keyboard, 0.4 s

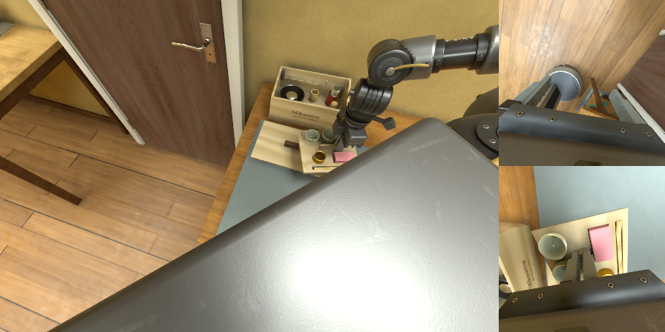R 280 604 393, 0 100 0, 2 0 -100, 7. L -502 422 64, 0 100 0, 5 0 100, 110. Base. Head -30 62. Camera 740, 0 88 47, 100 0 0

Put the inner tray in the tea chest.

R> a8 r11 w40 e14 x7
